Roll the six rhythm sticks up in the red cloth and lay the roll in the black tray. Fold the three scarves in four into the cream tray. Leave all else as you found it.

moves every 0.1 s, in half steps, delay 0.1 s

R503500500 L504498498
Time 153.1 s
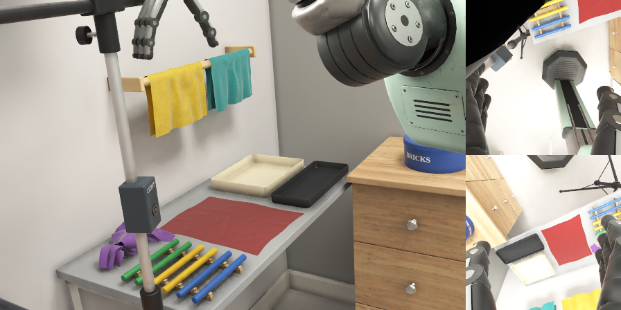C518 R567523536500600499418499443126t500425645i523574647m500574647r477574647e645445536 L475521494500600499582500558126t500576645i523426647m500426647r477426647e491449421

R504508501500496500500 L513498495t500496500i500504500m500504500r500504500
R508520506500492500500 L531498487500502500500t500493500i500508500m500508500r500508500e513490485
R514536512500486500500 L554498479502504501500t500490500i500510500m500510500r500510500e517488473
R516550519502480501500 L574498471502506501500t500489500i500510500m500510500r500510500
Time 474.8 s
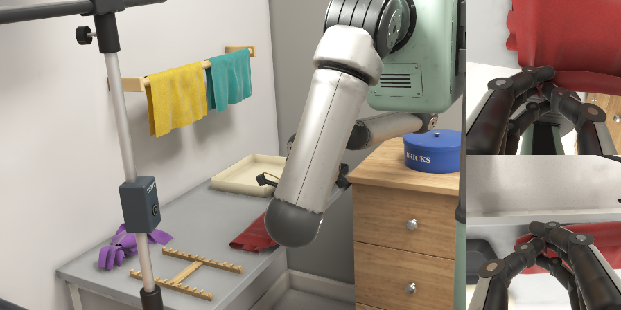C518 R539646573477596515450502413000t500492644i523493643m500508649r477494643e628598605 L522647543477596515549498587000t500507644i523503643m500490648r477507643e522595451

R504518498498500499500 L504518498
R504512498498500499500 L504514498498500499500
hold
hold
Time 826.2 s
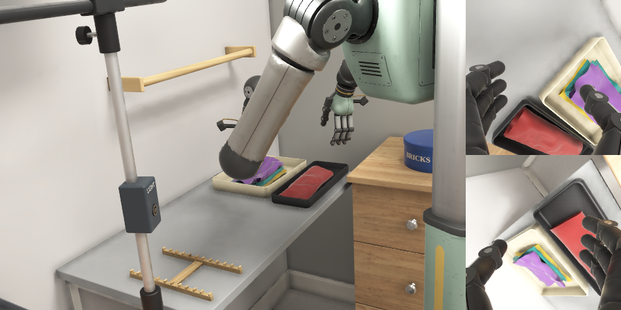C518 R579620665478592532529538412089t500446645i523553647m500553647r477553647e667541635 L499620610475593526491472595089t500554645i523448647m500448647r477447647e499587518

R586498492504516501500 L480498445500512503500
R577498491502516501500 L482498448498512503500
R562496492502512501500 L486498461498510503500
R539498493502508501500 L493498475499506502500
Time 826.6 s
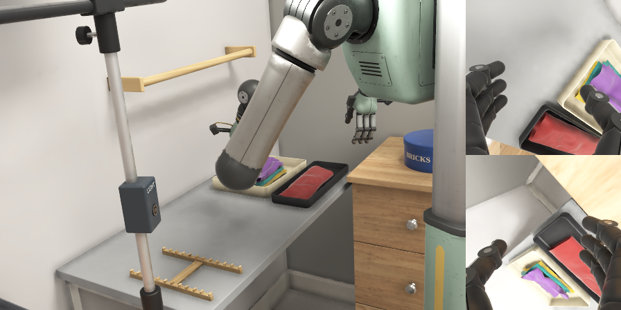C518 R598619663481591537517540410090t500446645i523553647m500553647r477553647e683539630 L495619599475593528502472596089t500554645i523448647m500448647r477447647e497588506

R517500497 L495498489
L498500496
hold
hold
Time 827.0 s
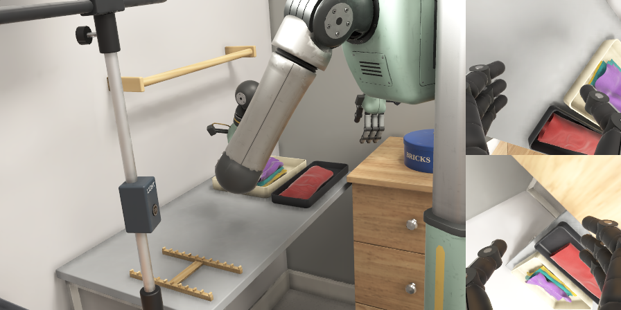C518 R603620663482591539514541410090t500446645i523553647m500553647r477553647e688539628 L494619596476593528505472596089t500554645i523448647m500448647r477447647e497588503

hold
hold
hold
hold
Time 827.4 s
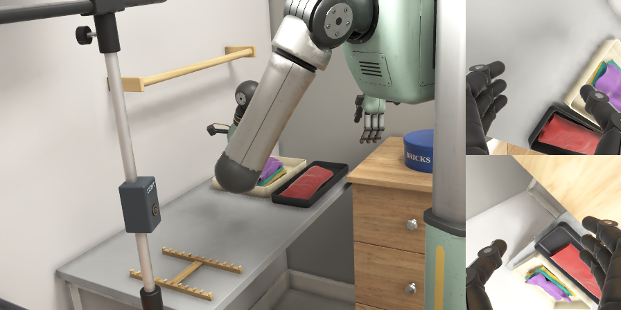C518 R603620663482591539514541410090t500446645i523553647m500553647r477553647e688538628 L494619596475593528505472596089t500554645i523448647m500448647r477447647e497588503

hold
hold
L501500498
hold
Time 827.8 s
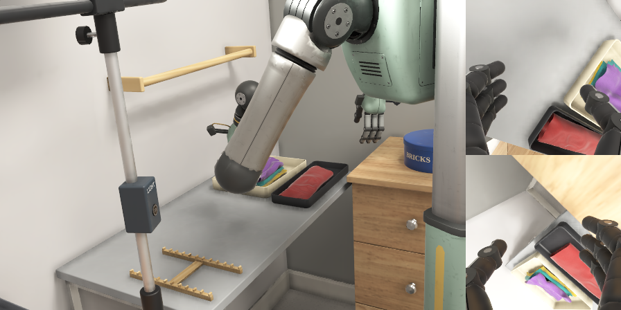C518 R603620663482591538514541410090t500446645i523553647m500553647r477553647e687538628 L494619596475593528505472596089t500554645i523448647m500448647r477447647e497588503

hold
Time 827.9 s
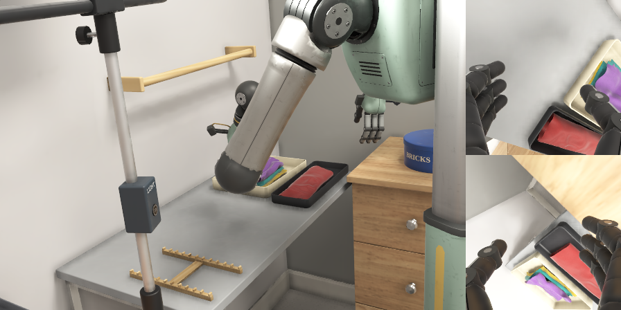C518 R603620663482591538514541410090t500446645i523553647m500553647r477553647e687538628 L494620596475593528505472596089t500554645i523448647m500448647r477447647e497588503

R501498498
hold
hold
hold
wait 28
done
